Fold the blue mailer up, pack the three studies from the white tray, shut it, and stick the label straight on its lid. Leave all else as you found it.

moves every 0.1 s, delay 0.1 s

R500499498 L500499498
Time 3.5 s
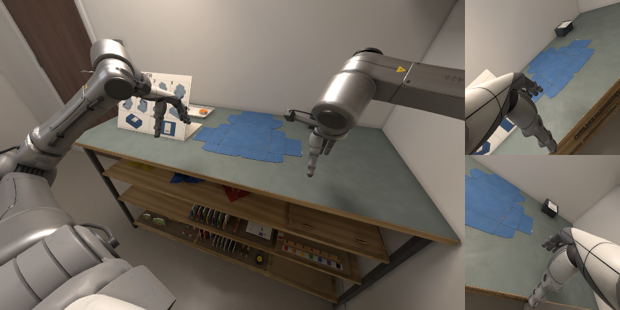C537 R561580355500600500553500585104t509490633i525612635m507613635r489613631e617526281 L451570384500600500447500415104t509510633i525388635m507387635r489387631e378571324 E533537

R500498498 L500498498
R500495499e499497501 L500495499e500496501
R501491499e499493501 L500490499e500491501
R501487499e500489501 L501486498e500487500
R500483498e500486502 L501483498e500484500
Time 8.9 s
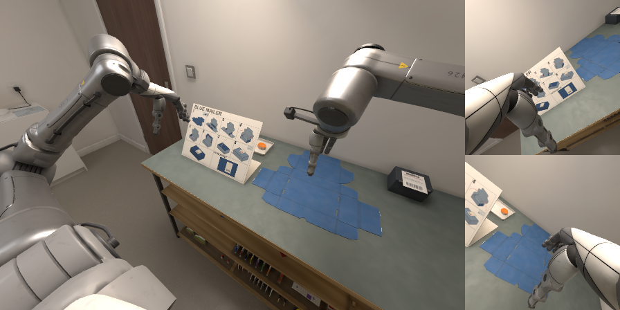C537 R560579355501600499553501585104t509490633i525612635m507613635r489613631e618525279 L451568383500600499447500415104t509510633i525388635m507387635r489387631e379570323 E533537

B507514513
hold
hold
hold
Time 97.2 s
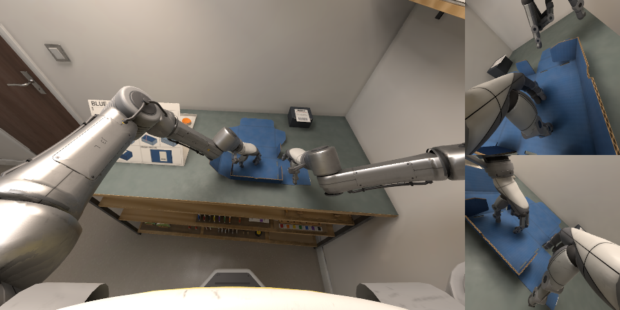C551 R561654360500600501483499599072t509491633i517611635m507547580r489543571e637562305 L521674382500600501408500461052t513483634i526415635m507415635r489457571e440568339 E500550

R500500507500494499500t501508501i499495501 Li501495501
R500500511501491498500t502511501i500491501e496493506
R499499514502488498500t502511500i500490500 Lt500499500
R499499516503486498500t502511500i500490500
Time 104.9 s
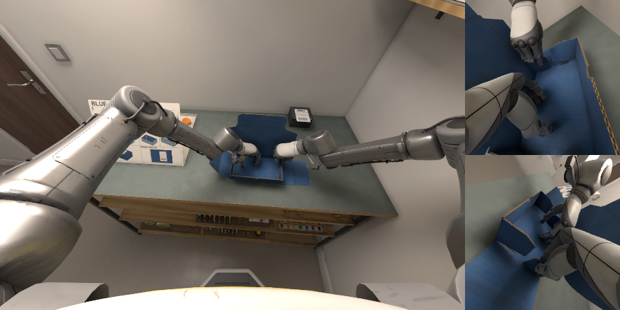C551 R558667382503595531401499514000t517543634i518555635m507548568r489547560e626564316 L521674381500600501408500461053t513483634i526414635m507414635r489457571e440567339 E500550

Rt505536482i507466481 L499461494t499508500i500493500
Rt505536482 L498448494i501500500m499502499
Rt505536482 L498444493t500499500m499508499
Rt504536481 L493448492501497499500t500499500m499509499
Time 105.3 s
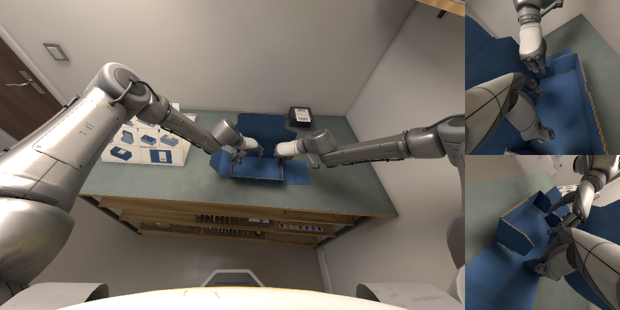C551 R557667382503595531401499514000t517543634i518555636m507548568r489547560e626563315 L521660378499600500408499461079t511494634i525402635m508396636r489457571e437553339 E500550

Rt504536481 L485455492503493497500i500501500
Rt504536481 L477472491506490495500e463490494
Rt504536481 L472490491508487494500e454513492
Rt504536481 L470502491508485493500e451531490
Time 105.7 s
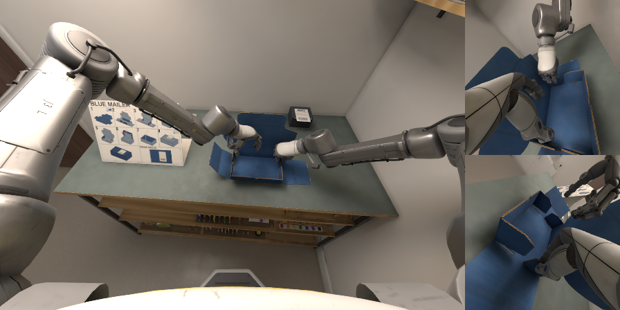C551 R557667382503595531401499514000t517543634i518555636m507548568r489547560e625563315 L515641375503600506412505453072t511493634i526405635m507405635r489457571e426539337 E500550

Rt504536481 L469504491509485492500
Rt504536481 L469504491509485492500
Rt504536481 L469505491509484493500
Rt504536481 L470505491510484493500e467536481
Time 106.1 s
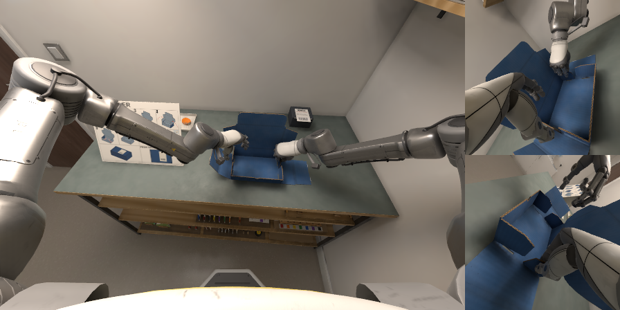C551 R558667382503595531401499514000t517543634i518555636m507548568r489547560e626563315 L503642372510597521426521437072t511493634i526405635m507405635r489457571e405553331 E500550

Rt504536481 L471505491510484492500e470534480
Rt504536481 L471505491510484492500e473534479
Rt504536481 L470505491510485493500e478533479
Rt504536481 L470505492510484493500e481532479
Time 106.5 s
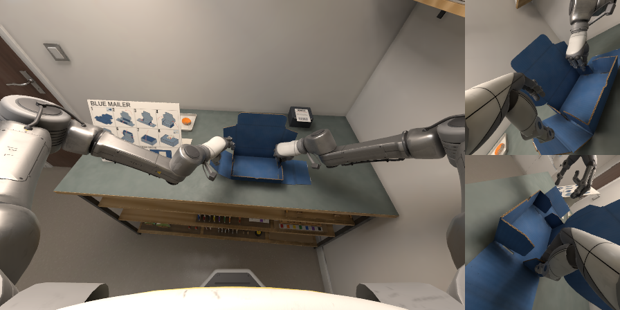C551 R558667382503595531401499514000t517543634i518555636m507548568r489547560e626564315 L491643369514592537446538425072t511493634i526405635m507405635r489457571e392567323 E500550

Rt504536481 L471506491510484492500e484531479
Rt504536481 L472506491510484492500e487530480
Rt504536481 L472506492510484493500e490529481
Rt504536481 L472509492510485493500e493529481
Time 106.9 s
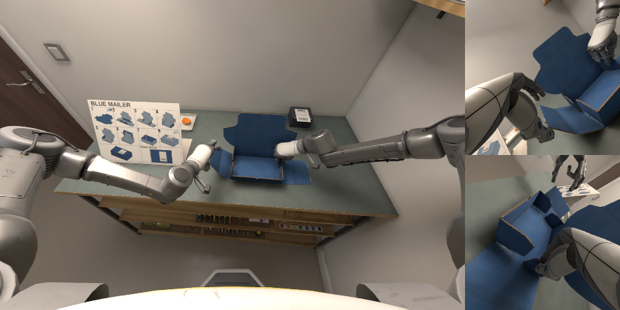C551 R558667382503595531401499514000t517543634i518555636m507548568r489547560e626564315 L479645366513584553469554422072t511493634i526405635m507405635r489457571e385579314 E500550

Rt504536481 L473513492509485493500e496530481
Rt504536481 L481525494507489495500e502530485
Rt504536481 L492538497e510529491
Rt504536481 L502541499501498500500e515526497
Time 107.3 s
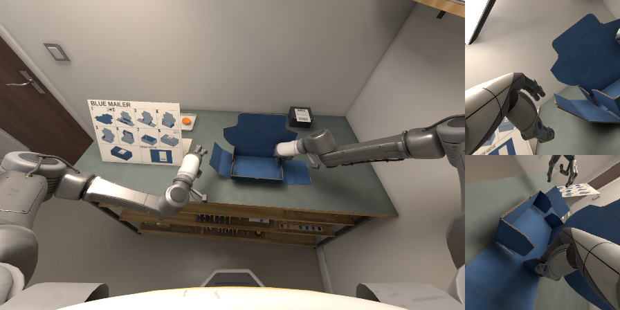C551 R558667382503595531401499514000t517543634i518555636m507548568r489547560e626564315 L468651364509575565489566425072t511493634i526405635m507405635r489457571e383591306 E500550

Rt504536481 L509534498e518524500
Rt504536481 L508521498
Rt504536481 L504508498
Rt504536481
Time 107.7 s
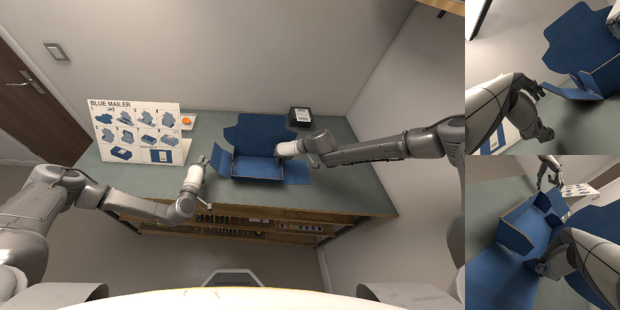C551 R558667382503595531401499514000t517543634i518555636m507548568r489547560e626563315 L470665363508575566491566426072t511493634i526405635m507405635r489457571e389601305 E500550

Rt504536481
Rt504536481
Rt504536481
Rt504536481
Rt504536481 L499498499
Rt504536481
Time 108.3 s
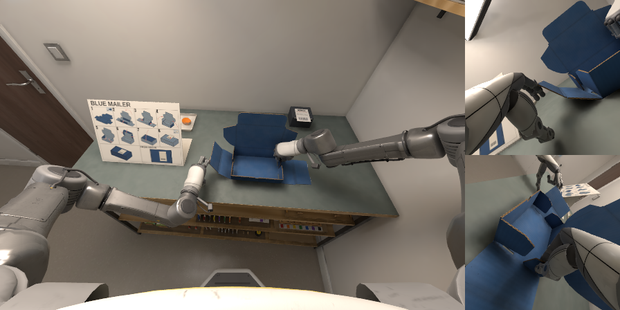C551 R558667382503595531401499514000t517543634i518555636m507548568r489547560e626563315 L471665363508575566491566426072t511493634i526405635m507405635r489457571e389601305 E500550

Rt504536481 L499499499
Rt504536481
Rt504536481
Rt504536481 L504498499500499500500
R501502501t504536481 L515494498500494500500
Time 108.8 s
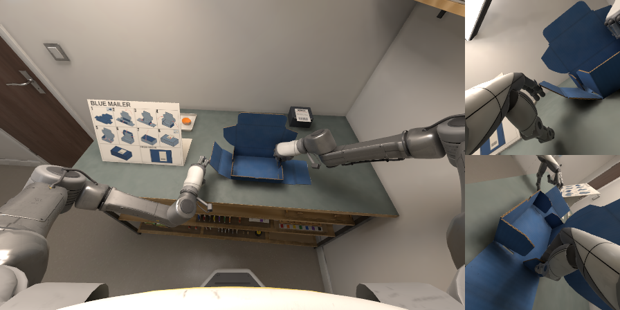C551 R558667382503595531401499514000t517543634i518555636m507548568r489547560e626564315 L470665363508575566491566426072t511493634i526405635m507405635r489457571e389601305 E500550

R501502502t504536481 L525489496500489500500e528519506
Rt504536481 L530488495500488500500e535522507
Rt504537481 L531488496500488501500e537522506
Rt504536481 L530489496499488501500e539522505
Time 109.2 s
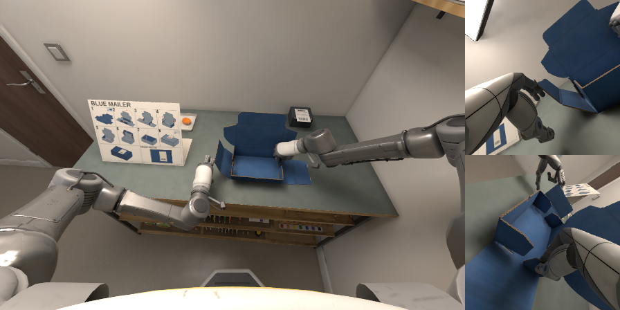C551 R558667383503595531401499514000t517543634i518555636m507548568r489547560e626564316 L479662362500575566501566425072t511493634i525405635m507405635r489457571e398608307 E500550

Rt504536481 L530490497499488500500i500501500e541520504
Rt504536481 L530492497500488500500e544521501
Rt504536481 L530493497500488501500e545524494
Rt504537481 L530495497500488501500i501500500e545526488
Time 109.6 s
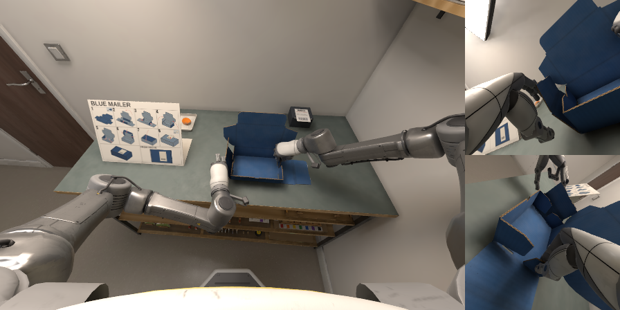C551 R558667383503595531401499514000t517543634i518555636m507548568r489547560e626564316 L491658361489576564514565425072t511493634i525405635m507405635r489457571e415617308 E500550

Rt504537481 L526497497500490500500e540523487
Rt504536481 L514498498500494500500e523513492
Rt504536481
Rt504536481
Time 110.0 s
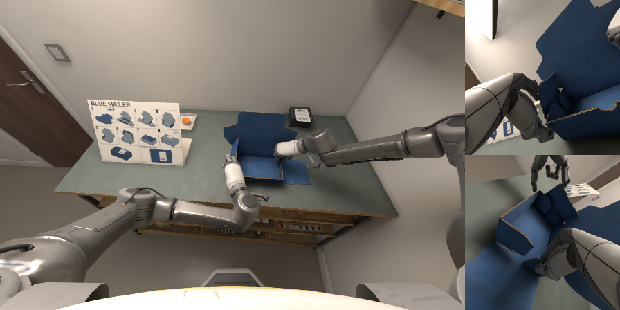C551 R557666383503595531401499514000t517543634i518555636m507548568r489547560e625563316 L500656361479576561524565428072t511493634i526405635m507405635r489457571e430625304 E500550

Rt504537481 L499500499
Rt504537481 Lm500501500
Rt504537481 L503502500504503501500t501497500m500504500e500502497
Rt504537481 L506504501510506503500t501494500m500508500e500506493
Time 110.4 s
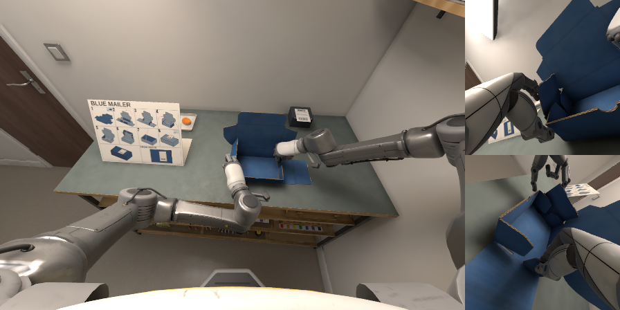C551 R558666383503595531401499514000t517543634i518555636m507548568r489547560e626563316 L501656360479576562524565428072t511493634i526405635m507405635r489457571e431626304 E500550

Rt504537481 L508507501514509503500t502491500m500510500e499508490
Rt504537481 L508508502515511503500t501495500m500511500e498507490
Rt504537481 L507508503512511502500t500503500m500511500e495503495
Rt504537481 L507507502508512501500t500493499i500506500m500502499r500500499
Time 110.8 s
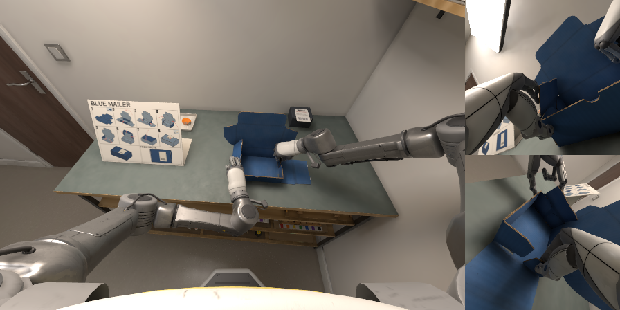C551 R558667383503595531401499514000t517543634i518555636m507548568r489547560e625564316 L504658362484563576513578439060t513486634i526405635m506416635r489457571e430629300 E500550

Rt504537481 L506506502504513500500t501479497i499513500m500505498r500500497
Rt504537481 L505505502499513500500t502473496i499514500m500505497
Rt504537481 L504505501495513500500t500485498i500508500r500500497
Rt503537481 L503505501492512500500t500492499i500507499m500506499r500500497
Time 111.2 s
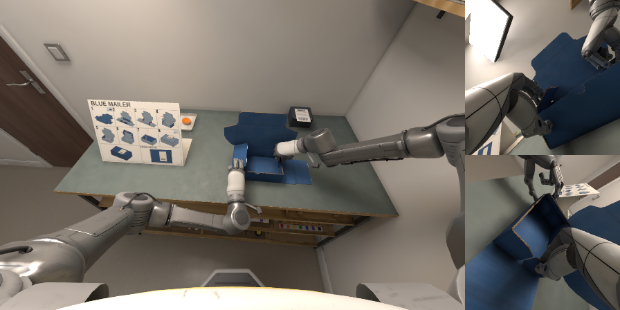C551 R558667383503595531401499514000t517543634i518555636m507548568r489547560e625564316 L507661363497557582501582443044t514476633i525413636m506420634r489457569e426627301 E500550

Rt503537481 L501504502491510500500t498502501i501501500m500503501
Rt503537481 L501503503491507500500t498506501i500499500m501501501r500499499e488487510
Rt503537481 L500502503490504501500t498506501
Rt503537481 L499500503490502501500t499503500
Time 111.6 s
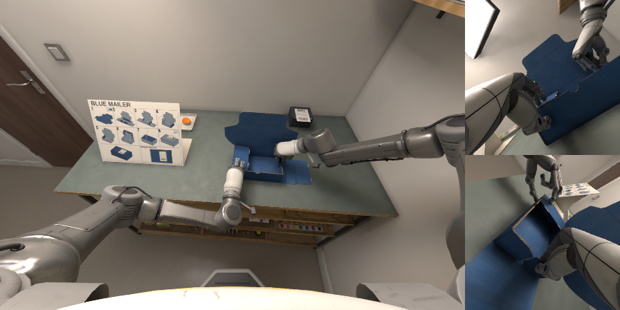C551 R558667383503595531401499514000t517543634i518555636m507548568r489547560e625564316 L509662363508566574492575434037t515472633i525417635m506421634r489456566e419622305 E500550

Rt503537481 L498499502493501501500t499501500r500500501
Rt503537481 Lt499500500
Rt503537481 Lt499499500
Rt503537481 Lt499499500
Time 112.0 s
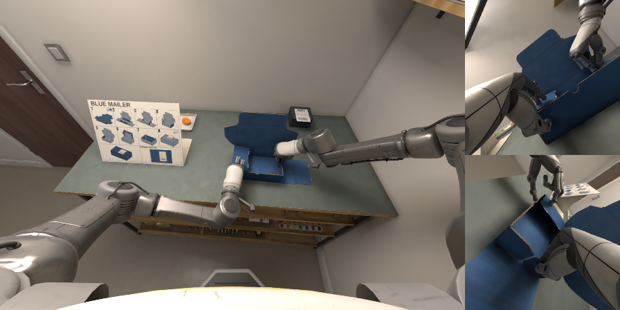C551 R558667383503595531401499514000t517543634i518555636m507548568r489547560e625564316 L509662363509573568490568428042t514476633i525416635m507420634r489456567e417620306 E500550

Rt503537481 L499501501499500500500t499499500
Rt503537481 L499500502497501500500t499499500
Rt503537481 L499499503494503501500t499499500
Rt503537481 L499498503492504501500t499499500
Rt503537481 L500497503492504501500t499498500
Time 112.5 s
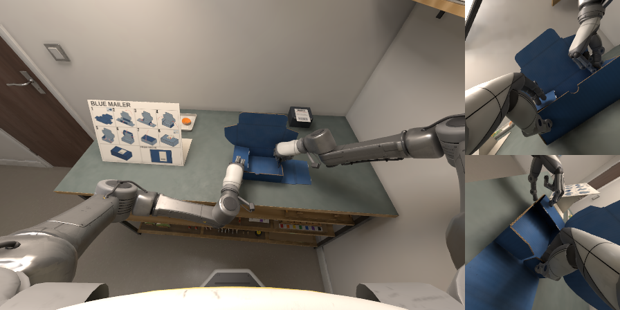C551 R558667383503595531401499514000t517543634i518555636m507548568r489547560e625564316 L509662364510575565487566426043t514477634i525416635m507420634r489456567e416619307 E500550

Rt503537481 L500498502494503501500t500498499
Rt503537481 Lt500497499
Rt503537481 Lt500497499
Rt503537481 Lt500498500
